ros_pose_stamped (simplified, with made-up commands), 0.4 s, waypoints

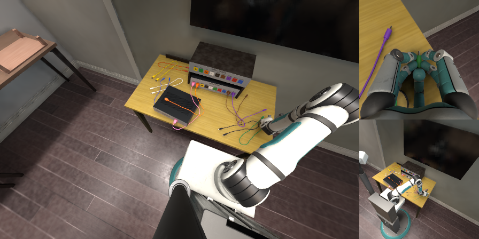R 603 -295 772, 62 -36 -70, -78 -23 -58, 20, tips 0 -22 147, 21 -7 147, 9 6 144, 12 -17 93, -9 -6 144. Base. Camera -1 208 1637, 39 16 -91, 37 -93 0
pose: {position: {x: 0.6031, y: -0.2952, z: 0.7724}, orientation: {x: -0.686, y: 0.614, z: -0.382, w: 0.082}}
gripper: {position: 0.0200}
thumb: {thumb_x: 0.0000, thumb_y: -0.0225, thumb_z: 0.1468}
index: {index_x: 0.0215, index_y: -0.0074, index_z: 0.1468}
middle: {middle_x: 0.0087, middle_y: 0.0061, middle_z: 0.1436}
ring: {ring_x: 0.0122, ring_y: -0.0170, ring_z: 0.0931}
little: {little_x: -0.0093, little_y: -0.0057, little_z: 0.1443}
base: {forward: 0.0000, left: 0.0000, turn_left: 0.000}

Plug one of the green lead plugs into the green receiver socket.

pose: {position: {x: 0.6030, y: -0.2959, z: 0.7803}, orientation: {x: -0.686, y: 0.614, z: -0.382, w: 0.082}}
gripper: {position: 0.0052}
thumb: {thumb_x: 0.0000, thumb_y: -0.0229, thumb_z: 0.1461}
index: {index_x: 0.0212, index_y: -0.0073, index_z: 0.1467}
middle: {middle_x: -0.0032, middle_y: -0.0021, middle_z: 0.1347}
ring: {ring_x: 0.0120, ring_y: -0.0167, ring_z: 0.0936}
little: {little_x: 0.0043, little_y: 0.0019, little_z: 0.1346}
